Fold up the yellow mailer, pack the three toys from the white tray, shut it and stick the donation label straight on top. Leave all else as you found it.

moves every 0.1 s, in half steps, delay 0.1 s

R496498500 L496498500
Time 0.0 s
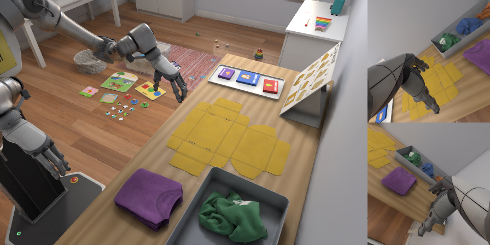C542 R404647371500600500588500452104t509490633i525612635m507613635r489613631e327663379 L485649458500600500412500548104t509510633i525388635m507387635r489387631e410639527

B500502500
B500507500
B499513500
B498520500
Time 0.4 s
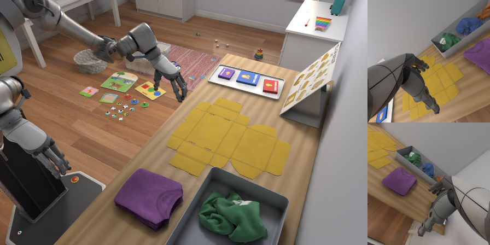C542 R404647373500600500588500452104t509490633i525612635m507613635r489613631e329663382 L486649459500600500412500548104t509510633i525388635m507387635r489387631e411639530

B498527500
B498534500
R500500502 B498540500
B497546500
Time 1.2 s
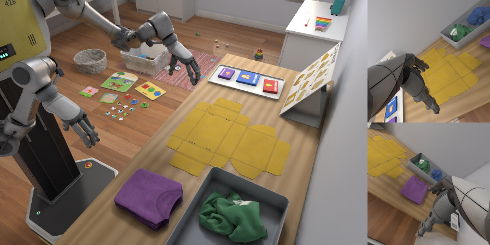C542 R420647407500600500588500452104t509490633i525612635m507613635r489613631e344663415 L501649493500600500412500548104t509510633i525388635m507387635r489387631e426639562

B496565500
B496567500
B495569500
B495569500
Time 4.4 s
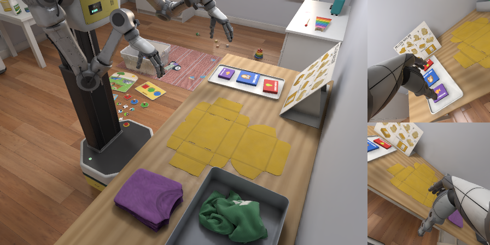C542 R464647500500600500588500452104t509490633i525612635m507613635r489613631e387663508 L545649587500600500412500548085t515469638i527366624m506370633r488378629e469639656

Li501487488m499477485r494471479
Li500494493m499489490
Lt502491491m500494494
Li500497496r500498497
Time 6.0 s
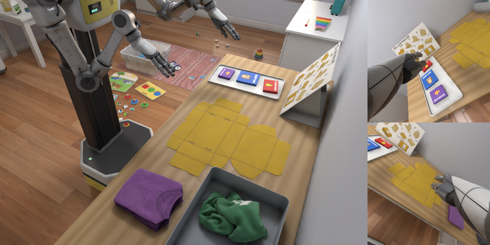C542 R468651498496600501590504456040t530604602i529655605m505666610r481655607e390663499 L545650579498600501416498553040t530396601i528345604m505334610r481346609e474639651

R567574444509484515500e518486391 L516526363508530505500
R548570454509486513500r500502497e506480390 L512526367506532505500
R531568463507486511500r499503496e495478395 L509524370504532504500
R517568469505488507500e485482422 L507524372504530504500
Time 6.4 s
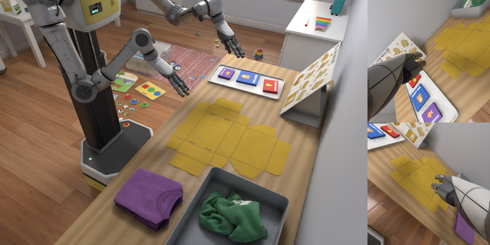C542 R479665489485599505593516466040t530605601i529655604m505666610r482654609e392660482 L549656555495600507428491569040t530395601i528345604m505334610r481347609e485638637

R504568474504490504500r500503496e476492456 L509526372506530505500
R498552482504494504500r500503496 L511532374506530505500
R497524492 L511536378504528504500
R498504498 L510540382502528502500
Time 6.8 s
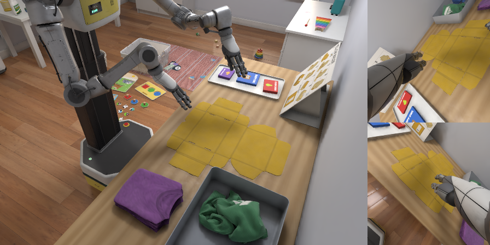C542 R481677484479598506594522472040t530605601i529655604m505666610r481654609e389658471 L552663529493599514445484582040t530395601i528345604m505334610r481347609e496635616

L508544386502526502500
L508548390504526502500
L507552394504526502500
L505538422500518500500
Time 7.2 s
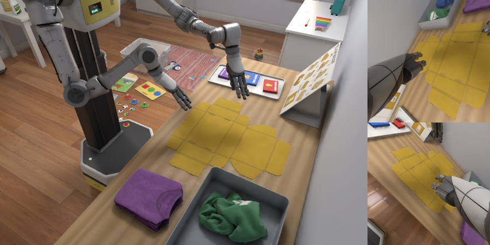C542 R481677484480598506594521472040t530605601i529655604m505666610r481654609e388658471 L555674503492598520464478591040t530395601i528345604m505334610r481347609e502627588

L501518464498508498500
L499502494
hold
hold
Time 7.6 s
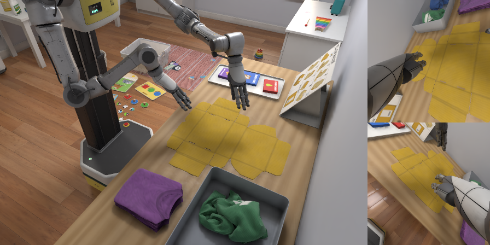C542 R480677484480598506594521472040t530605601i529655604m505666610r481654609e388658471 L555677498493598520468479592040t530395601i528345604m505334610r481347609e502626583

hold
L498500500
R498508500e502508498 L498508500e499508494
R498522502e502524498 L498520502e501522492
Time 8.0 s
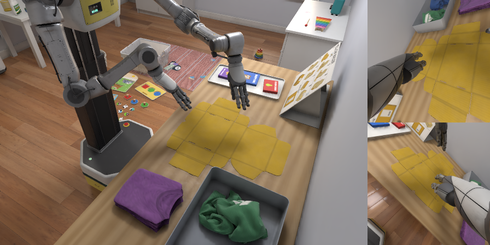C542 R481678484480598506594521472040t530605601i529655604m505666610r481654609e388659471 L555677498494598520467479592040t530395601i528345604m505334610r481347609e501627583

R498538502e502538498 L498536502e501536494
R498548500e500544500 L498548502e501542494
R498552500e498544500 L498552502e499542492
R498546502e500542500 L498544500e499540494
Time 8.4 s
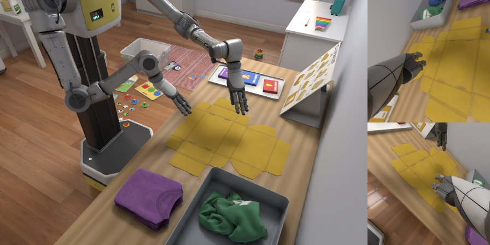C542 R480686484480598506594521472040t530605601i529655604m505666610r481654609e388665471 L555686498494598520467479592040t530395601i528345604m505334610r481347609e501633583

R498542502e502542498 L498540500e501538494
R498538502e504542498 L498538500e503538494
R498538500e504542498 L498538502e501540494
R500540500e504542500 L498538502e501540494
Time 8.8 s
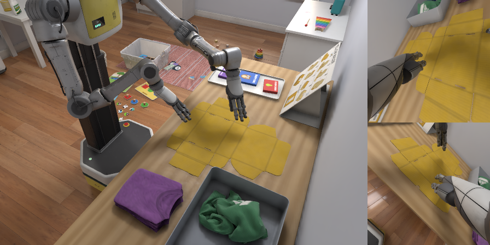C542 R480696484480598506594521472040t530605601i529655604m505666610r481654609e388676471 L555696498494598520467479592040t530395601i528345604m505334610r481347609e501644583

R500540502e502542500 L498540502e501540494
R498534502e504540498 L498534502e503536494
R498522502e508534497 L498522500e504530496
Le505514494
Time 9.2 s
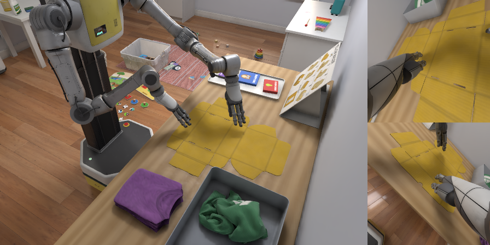C542 R480703484480598506594521472040t530605601i529655604m505666610r481654609e388683471 L555703498494598520467479592040t530395601i528345604m505334610r481347609e501651583

R498500500
hold
hold
L498500502
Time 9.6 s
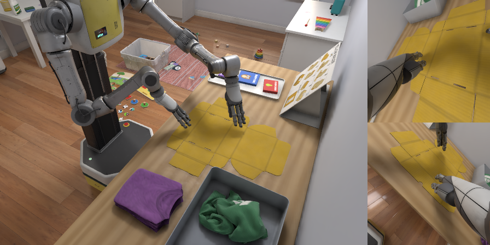C542 R480704484480598506594521472040t530605601i529655604m505666610r481654609e388685471 L555704498494598519467480592040t530395601i528345604m505334610r481347609e502653583

R500508502 L498506502
R502530502 L500528504500500502500
R502546504 L501546506
R500544504 L499546506
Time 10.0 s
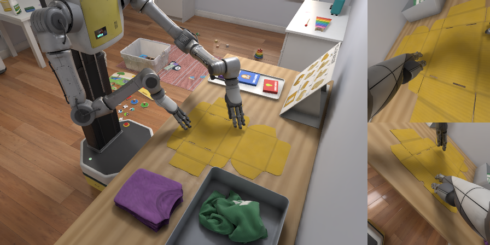C542 R481709485480598506594521472040t530605601i529655604m505666610r481654609e387686472 L556709499493598520468479592040t530395601i528345604m505334610r481347609e501654583

R496532504 L497538506
R492524503 L495530508m500500499
R490524505r500501498 L495530510502502500500r500497497
R483520509m500496505r500502497 L497524516506512503500m500503504r500498497
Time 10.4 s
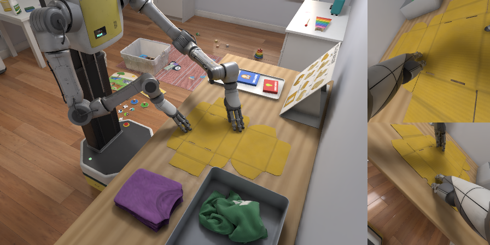C542 R480714485483598505594518472042t530604601i529655604m504670604r481655607e383686473 L555714500495598517468482593042t530396601i528345604m505330604r481344607e499656584

R477516514m501494507r500501497 L496516524510520505500m500506507r500499498
R472512520m501492509 L491512529512524505500i501501501m501507510r500499498
R468510521m502491510r500500499 L489510531512526505500m503509511r501499499
R466508523i501499502m502493509r501496503 L489510531514526505500i501502502m504510512r502500499
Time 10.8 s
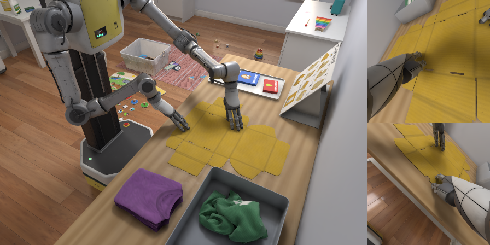C542 R477715488484599504594517472043t530605601i528656603m504672602r481657605e380687474 L556715503498598518480482596044t530396601i528343603m501328601r479342604e500656587

R468510521m502492509r500500498 L491508529514526505500i501502503m505509511r502500498
R470510519i501499502m502492510r500500498 L494508528514526505500i500503503m505512514r502500498
R470510519i500498502m502491511r500500497 L494510528514526505500i500503503m506513516r502500498
R468510521i500497503m502490512r500501496 L492510527514526503500i500502501m507514517r502499497
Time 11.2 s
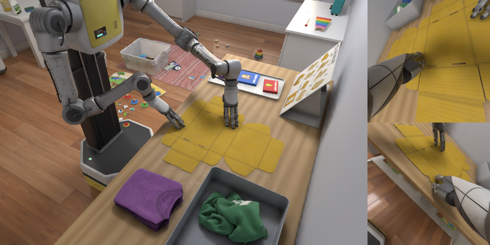C542 R471715492484599504594516472043t530605601i529656604m504671602r481658604e374689477 L555714508501598519498481598043t530396601i529345604m502329602r481343605e502654591

R468508521m502489513 L492510525514528503500i500502503m507515517r501498495
R468510519i500498501m502488514 L492510525516528503500i499503503m507515516r501496493
R470510519m502488514r500501501 L492510523516528503500m508516518r500496493
R472510518m502487515 L492510521516526501500i499502502m509515516r499501501
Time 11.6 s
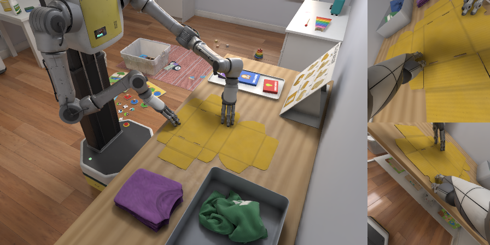C542 R466715496484599505594516472042t530604601i529655604m505671603r481658601e370689479 L555713512505598520513479597042t530396601i529346605m501330604r482341601e504653592

R472510518m502486516r500499503 L492512521516524501500i499502502m510515516
R472508518i500500501m502485517r500498503 L492512519516524501500i499502502m511517518r499503505
R470510519m502485517e492502503 L492512519516526499500i499501501m511518518r500502503
R466510523i499500501m502484518 L490512521516532499500i499501501m511518518
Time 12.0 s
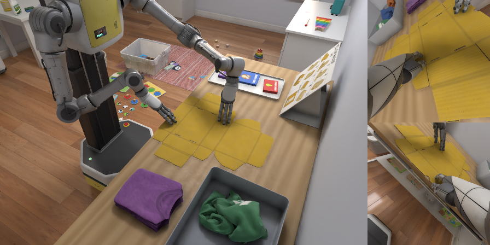C542 R461714499484599505594516472042t530604601i529655604m505670604r481658604e366690481 L555713515508598521528478594040t530396601i529347607m502331605r481342603e505651593

R466504521i499499502m502482519 L490512523516532497500m511520519
R479486514m502481520r500499501 L492514517516522497500i500498499m512520519
R489474513503502510500i500499500m501480520 L495514512516512499500i501498498
R479476536503506506500i501502498m500482516 L495516508i501498498m509520519
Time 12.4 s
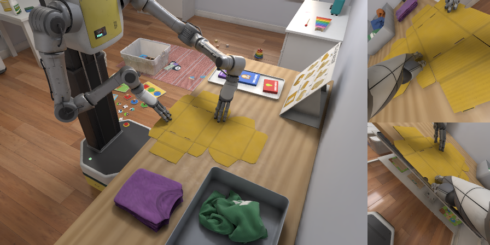C542 R456711503483598505594517471036t530604601i528654606m506660617r481656605e364690483 L554712517511597520542477588041t530396601i528346606m506332607r481344605e507649593

R464484563502510504500i501501498m500489509 Lm508521519
R454492584500512502500i500501499m500495504 Lm507521520
R458498589500514500500m500498501 Lm507521519
R473504580500512500500m499510491e487502557 Lm507522519
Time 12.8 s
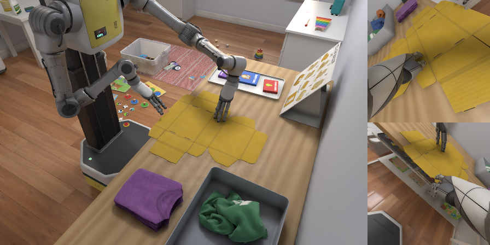C542 R448709518484599506591517463032t530604601i529655604m506649625r481656605e359691496 L554712517511597520542478588040t530396601i529345605m506333609r481344605e507649593

R490510571500510500500m499515486e502500546 Lm507522519
R502512564502508500500 Lm507522519
R507512555502506502500m500508492
R505508533
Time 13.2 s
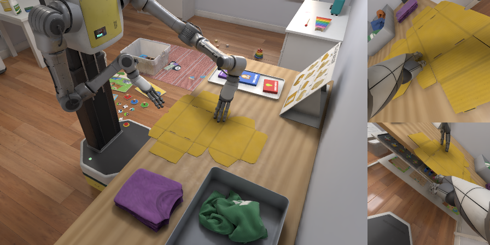C542 R448711532485599507589517457039t530604601i529655605m505664612r481656605e360691505 L554712516511597520542478588040t530396601i529345605m506334609r481344605e507649593

Lm507522519
Lm506522519
R498498498
Lm506522519
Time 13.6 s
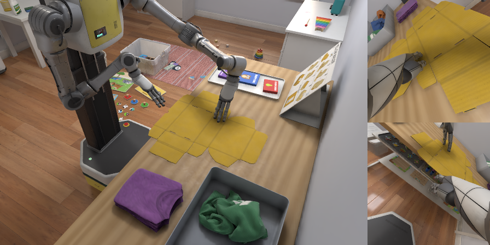C542 R448712533484598508589517457040t530604601i529655605m505666610r481656605e360691506 L554712516511597520542478588040t530396601i529345605m506334609r481344605e507649593

hold
Re517502463 Lm506522520
Re543502420
Re562498393
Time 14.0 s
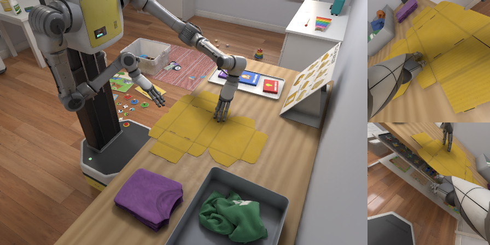C542 R448712533485599507589517457040t530604601i529655605m505666610r481656605e364692499 L554712516511597520542478588040t530396601i529345605m505333609r481344605e507649593

Re572490392
Re577482396 Lm506521519
Re581474405
Re584468411 Lm506521518
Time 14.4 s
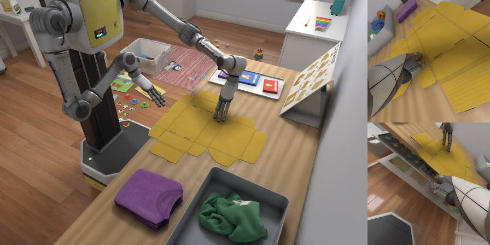C542 R448712533485599507589517457040t530604601i529655605m505666610r481656605e375690482 L554712516511598519542478588040t530396601i529345605m505334610r481344605e507649593

Re588460417 Lm506521518
Re591452424
Re594446432 Lm506522519
Re596440440
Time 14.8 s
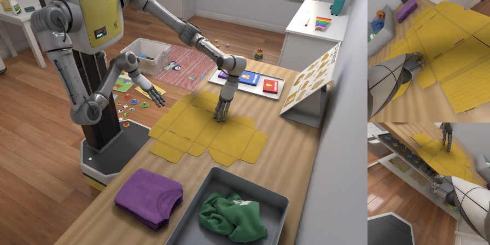C542 R448712533485599507589517457040t530604601i529655605m505666610r481656605e393682466 L554712516511598519542478588040t530396601i529345605m505334610r481344605e507649593

Re599432449 Lm505523519
Re600426457
Re601420467
Re600416477
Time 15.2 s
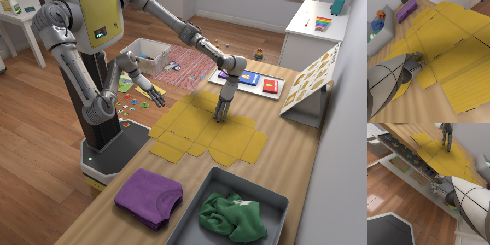C542 R448712533485599507589517457040t530604601i529655605m505666610r481656605e413669455 L554712516511598519542478588040t530396601i529345605m505334610r481344605e507649593

Re600410487
Re599404499
R500500500e594402508
R508514497e561432509
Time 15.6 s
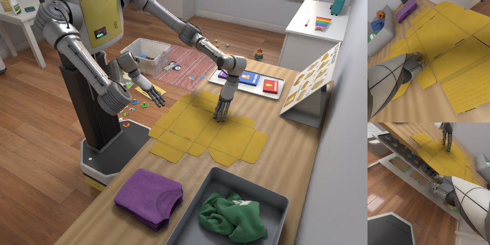C542 R448712533485599508589517457040t530604601i529655605m505666610r481656605e433651453 L554712516511598519543478588040t530396601i529345605m505335610r481344605e507649593

R519532494500502502500e524474502
R527534488e503492494 Lm505522519
R531522485e499488488
R534506483e501482484
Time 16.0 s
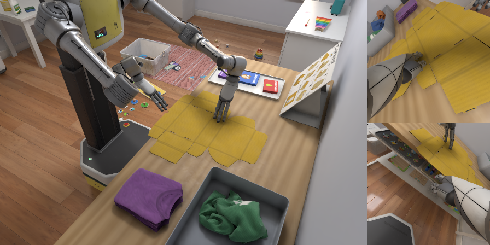C542 R453718531484598507588518456040t530604601i529655605m505666610r481656605e441642453 L554712516511598519543478588040t530396601i529345605m505334610r481344605e507649593

R532496483e504478482
R523480488e505476484
R513462493e507474487
R508444495502500500500e511464485
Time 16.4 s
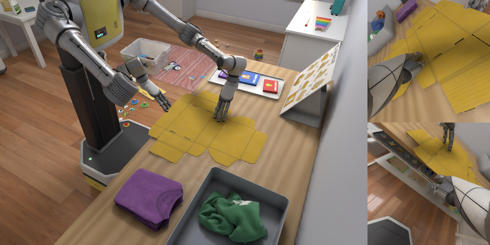C542 R458714528484598508588518456039t530604601i529655605m505663613r481656605e442638450 L554712516511598519543478588040t530396601i529345605m505334610r481344605e507649593

R508432495502500502500e514456481 Lm506522520
R517420491502500504500m499503496e516444479
R523412486502500504500m499504495e514436475 Lm506523520
R530410483502500504500m499505494e512428473 Lm506522520
